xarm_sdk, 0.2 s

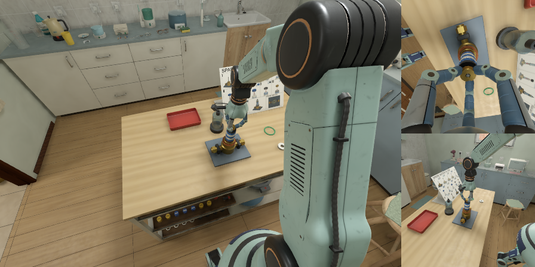R 478 -98 990, 0 0 -100, 69 -72 0, 22, tips 0 -20 145, 18 9 145, -13 11 144. Base. Camera 43 186 1553, 60 -19 -77, -30 -96 0
arm.set_servo_cartesian([478.2, -98.4, 990.3, 179.8, 0.1, 43.8])
arm.set_gripper_position(129)
arm.move_thumb(0.0, -20.0, 144.9)
arm.move_index(17.6, 9.0, 145.2)
arm.move_middle(-12.6, 10.9, 144.1)
base.move(0.0, 0.0, 0.0)

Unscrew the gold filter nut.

arm.set_servo_cartesian([478.2, -96.2, 990.7, 179.7, 0.1, 73.2])
arm.set_gripper_position(42)
arm.move_thumb(0.0, -0.9, 134.7)
arm.move_index(-6.0, -10.2, 127.3)
arm.move_middle(6.9, -3.0, 130.5)
base.move(0.1, 0.1, 0.0)
